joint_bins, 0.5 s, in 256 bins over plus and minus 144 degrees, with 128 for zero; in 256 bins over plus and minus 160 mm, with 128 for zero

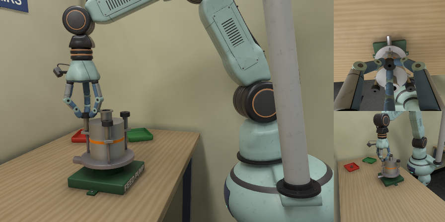R joints -19 12 93 -4 65 146, 444 151 199, -1 0 -100, -58 -82 0, 22, tips 0 -18 146, 17 10 146, -17 11 147. Torso joints 165. Base. Camera 26 799 356, 25 -95 -20, -97 -26 0

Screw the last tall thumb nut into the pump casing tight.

128 128 128 128 129 140 67 128 110 133 145 137 134 110 139 135 128 128 128 128
